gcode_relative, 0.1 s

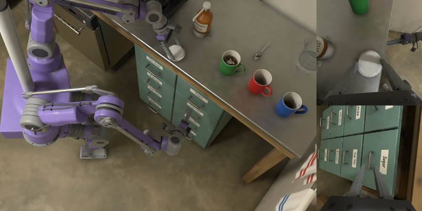R 583 -120 275, 43 77 -47, 34 34 87, 26. L 525 90 539, 40 -21 -89, -46 -89 0, 70. Camera 370 -714 1827, 4 39 -92, 100 -8 1

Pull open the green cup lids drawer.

T2 G91 G1 X-5.3 Y-7.9 Z12.9 A0.0 B0.0 C-0.7 S66.7
